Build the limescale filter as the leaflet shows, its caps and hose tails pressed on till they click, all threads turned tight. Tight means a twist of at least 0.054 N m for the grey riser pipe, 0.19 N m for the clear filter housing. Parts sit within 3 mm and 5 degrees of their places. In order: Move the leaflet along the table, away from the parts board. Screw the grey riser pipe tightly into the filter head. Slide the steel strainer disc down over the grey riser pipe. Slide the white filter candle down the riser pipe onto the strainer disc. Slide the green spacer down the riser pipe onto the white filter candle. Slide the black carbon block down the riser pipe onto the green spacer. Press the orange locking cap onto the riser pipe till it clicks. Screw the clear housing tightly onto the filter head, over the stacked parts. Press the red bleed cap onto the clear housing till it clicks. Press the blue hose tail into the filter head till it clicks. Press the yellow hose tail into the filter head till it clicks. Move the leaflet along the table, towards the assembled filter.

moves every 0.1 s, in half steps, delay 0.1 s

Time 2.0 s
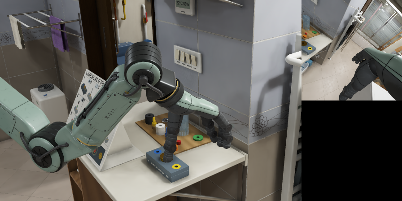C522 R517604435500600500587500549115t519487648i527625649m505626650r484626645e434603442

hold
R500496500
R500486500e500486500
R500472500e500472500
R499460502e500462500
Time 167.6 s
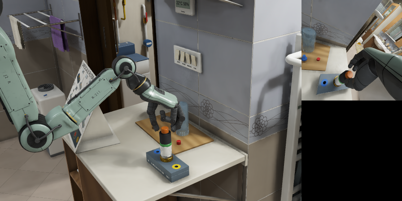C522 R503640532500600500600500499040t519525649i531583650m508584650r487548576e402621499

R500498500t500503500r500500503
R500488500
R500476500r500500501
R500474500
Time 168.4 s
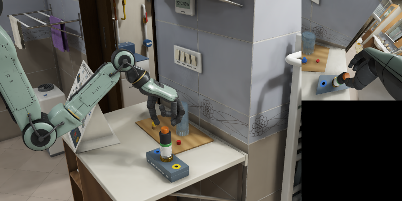C522 R503634532500600500600500499037t519528649i530584650m508584650r487548580e404621500

hold
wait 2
R500496500
R500482500e500482500
R500466500e498464499
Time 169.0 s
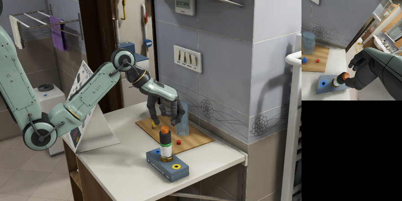C522 R503633532500600500600500499037t519528649i530584650m508584650r487548580e405621500

R500454500e500456500
R498456499e500458500
R500460500e498460499
R500474500e497468498
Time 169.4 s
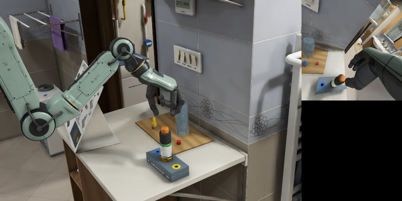C522 R503624532500600500600500499037t519528649i530584650m508584650r487548580e405612500

hold
hold
hold
hold
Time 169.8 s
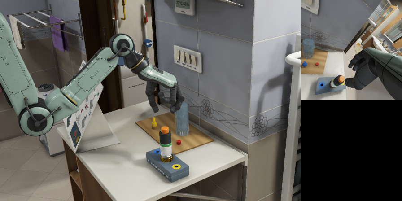C522 R503622532500600500600500499037t519528649i530584650m508584650r487548580e404608500

hold
R508506524500502500500t500498500i500502500m500502500
R516514552500506500500t500495500i500506500m500506500
R524518573500508500500t500491500i500509500m500509500
R526522587500510500500t500490500i500511500m500510500
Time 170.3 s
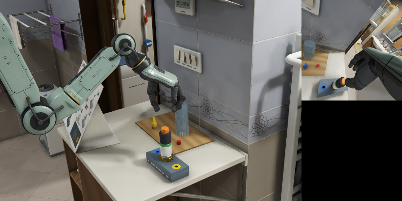C522 R505623537500600500600500497042t519526649i530586650m508587650r487548580e407608502

R527522590501512498500t500489500i500510500m500510500
R527522590501512498500t500493500
R527522590501510498500
R527522590500510500500
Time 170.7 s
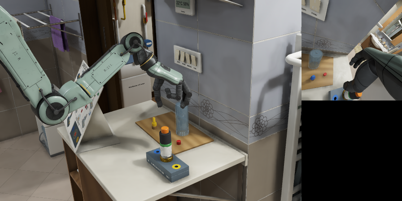C522 R510628554500600500599500489064t519515649i530598650m508598650r487548580e414604511

R527522590500512500500
R528522593501512498500
R527522590501510498500
R524520583501510498500
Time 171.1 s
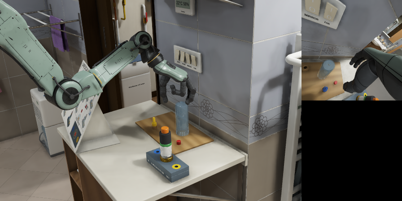C522 R517633577500600500598500480068t519513649i531599650m508600650r487548580e423598524

R520516568501508498500
R516512549503506499500
R508506524
hold
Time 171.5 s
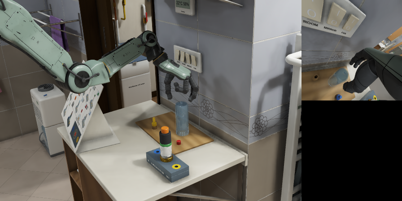C522 R521637592500600500596500473068t519513649i531599650m508600650r487548580e430589536

hold
hold
R502500501
hold
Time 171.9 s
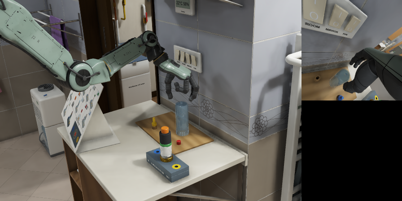C522 R521637592500600501596500473068t519513649i531599650m508600650r487548580e430589536

hold
hold
hold
R503518507
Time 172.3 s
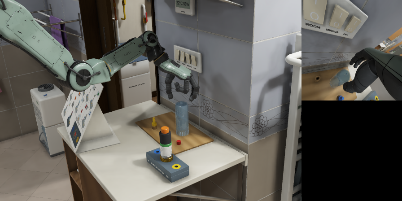C522 R521638593500600501596500473068t519513649i531599650m508600650r487548580e430589536

R506536513
R503544509
R502542504
R500532500
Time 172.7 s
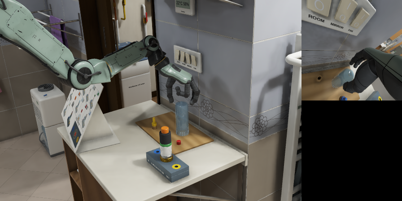C522 R522644595500600500596500473068t519513649i531599650m508600650r487548580e431588537

R498520499
hold
hold
hold
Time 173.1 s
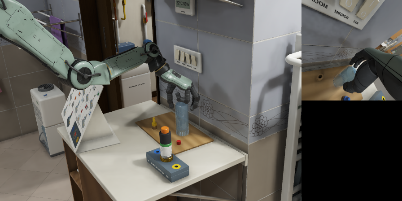C522 R522649594500600500596500473068t519513649i531599650m508600650r487548580e431588537

Rt500505500i500497500m500496500
R500500500t500507500i500496500m500495500
Ri500496500m500495500
Rt500504500i500495500m500495500
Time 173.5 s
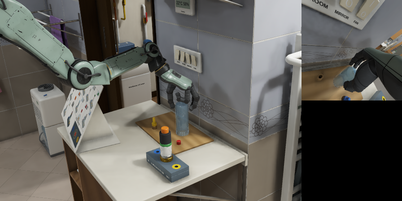C522 R522649595500600501596500473061t519517649i530597650m508597650r487548580e431588537

Rt500504500i500495500m500495500
Ri500495500m500495500
Rt500499500i500494500m500498500
Ri500494500m500500499
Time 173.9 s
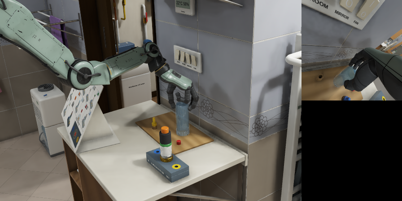C522 R522649595500600501596500473052t519520649i530591650m508591650r487548580e431588537

Rt500502499i500499499m500499499
Rt501510499i500498499m500496499r500500499
Rt501517498i500495499m500493499r500500496
Rt501518497i499492499m500491498
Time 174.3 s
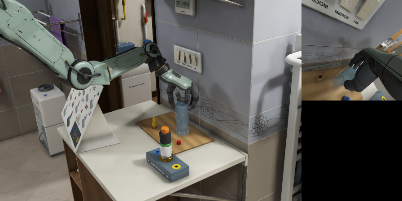C522 R522649595500600501596500473050t520521649i531589650m508590650r487548579e431588537

Rr500500496
Rt501517497i499491499m500490498r500500497
Rr500500497
Rr500501497
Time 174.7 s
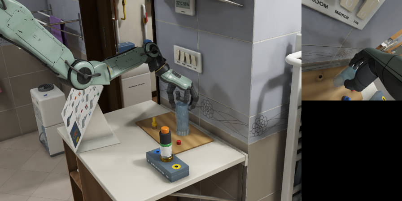C522 R522649595500600501596500473048t520522649i531589650m508590650r487548574e431588537

hold
R500492500i499491498r500501497
R500476500
R500474500r500501497
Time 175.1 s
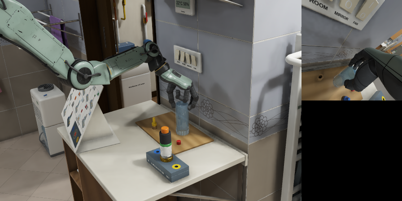C522 R522649595500600501596500473048t520522649i531588650m508590650r487549571e431588537

R500486500
R500496500
Rr500502499
hold
hold
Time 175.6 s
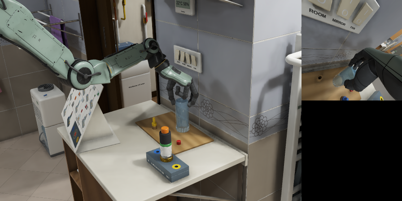C522 R522645595500600501596500473048t520521649i531588650m508590650r487551568e431588537

R498472496500498500500
R496444488500496500500
R493430471500494500500
R486428452498492499500
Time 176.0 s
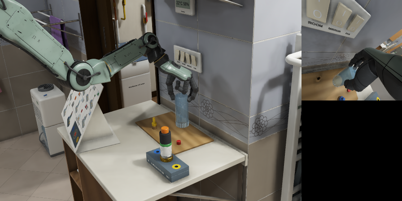C522 R522637593500600501597500475048t520521649i531588650m508590650r487552567e430589536

R480434436500490500500
R476446424499492502500
R474454416499492502500
R474456416499492502500
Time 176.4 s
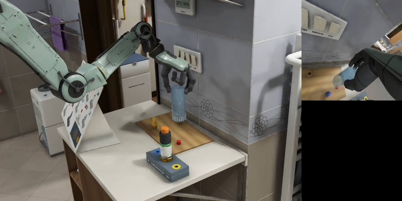C522 R518625581501600501598499481048t520521649i531588650m508590650r487552567e426595528

R475458414499492502500
R474458416499492502500
R474458416499492502500
R474456416497492501500
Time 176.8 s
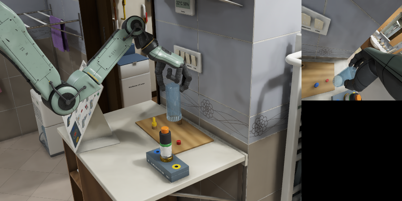C522 R512615562501600501599500487048t520521649i531588650m508590650r487552567e421601517

R474456416497494501500
R475458414499494502500
R474464416499492502500
R475474421499490502500
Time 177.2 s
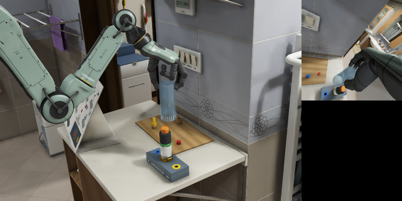C522 R506605542501600501600499494048t520521649i531588650m508590650r487552567e417604509

R484502444499492502500
R493526471499494502500
R497526491
hold
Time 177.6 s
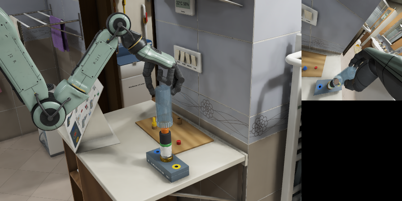C522 R502606531500600501600500499048t520521649i531588650m508590650r487552567e413606503

hold
hold
hold
hold
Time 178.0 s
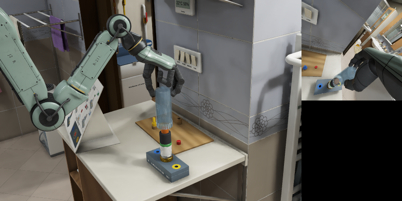C522 R502607531500600500600500499048t520521649i531588650m508590650r487552567e412606503

hold
R500508500
R500518500
R500520500
R500518500
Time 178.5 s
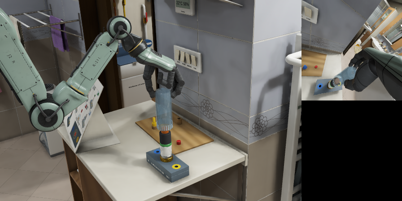C522 R503609531500600500600500499048t520521649i531588650m508590650r487552567e411607502

R500518500
R499516502
R499514502
R500514500
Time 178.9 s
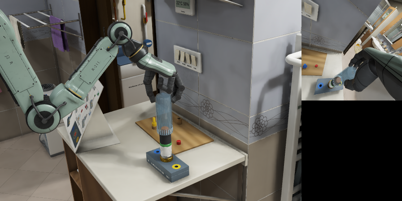C522 R503613531500600500600500499048t520521649i531588650m508590650r487552567e409607501

hold
hold
Rm500490497
hold
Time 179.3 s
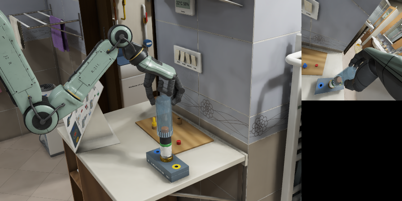C522 R502615531500600500600500499048t520521649i531588650m508590650r487552567e408608501

R500500500500498500500
R500510500500488500500
R500522500500478500500
R500530500500472500500
